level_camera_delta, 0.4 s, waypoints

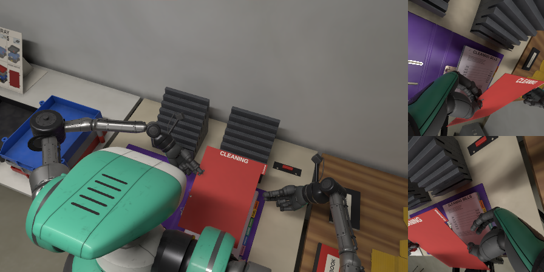R 236 946 505, -96 28 3, 27 90 35, 24, tips 15 28 124, 24 67 125, 6 67 125, -10 40 66, -21 39 60. L 10 944 593, 71 7 -70, -16 -95 -25, 0, tips 15 -42 123, 25 -51 125, 6 -52 124, -9 -41 57, -20 -37 56. Base. Camera 1137, 2 78 62, 100 -2 0

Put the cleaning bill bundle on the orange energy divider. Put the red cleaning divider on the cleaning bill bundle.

R454494518500499501501i499500500l500500500 L500500500500500500500t504472486i495513493m499511493r500500500l501500500 B500500500
